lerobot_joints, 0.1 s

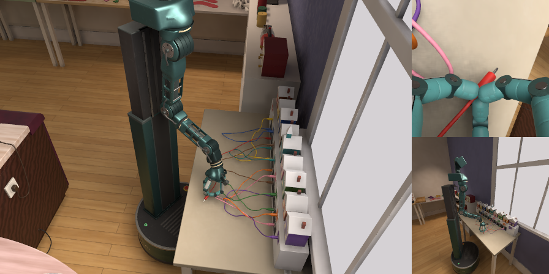R joints -1 -15 87 -12 -38 144, 330 -90 25, 4 -55 -83, -83 -48 28, 2, tips 0 -11 136, 6 3 133, -10 6 136. Torso joints 826. Base. Camera 939 -866 1309, -47 57 -67, 77 64 2
{"j1.pos": -1.3, "j2.pos": -15.3, "j3.pos": 87.0, "j4.pos": -12.2, "j5.pos": -37.7, "j6.pos": 143.9, "grip.pos": 2, "thumb_x.pos": 0.0, "thumb_y.pos": -10.9, "thumb_z.pos": 136.0, "index_x.pos": 5.6, "index_y.pos": 3.2, "index_z.pos": 133.4, "middle_x.pos": -9.7, "middle_y.pos": 5.6, "middle_z.pos": 136.0, "t1.pos": 826.1, "forward.pos": 0.0, "left.pos": 0.0, "turn_left.pos": 0.0}

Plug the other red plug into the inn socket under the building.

{"j1.pos": -1.4, "j2.pos": -15.3, "j3.pos": 87.4, "j4.pos": -12.3, "j5.pos": -38.2, "j6.pos": 143.9, "grip.pos": 0, "thumb_x.pos": 0.0, "thumb_y.pos": -7.7, "thumb_z.pos": 133.8, "index_x.pos": 4.2, "index_y.pos": 2.5, "index_z.pos": 132.9, "middle_x.pos": -4.1, "middle_y.pos": 2.3, "middle_z.pos": 132.2, "t1.pos": 826.2, "forward.pos": 0.0, "left.pos": 0.0, "turn_left.pos": 0.0}
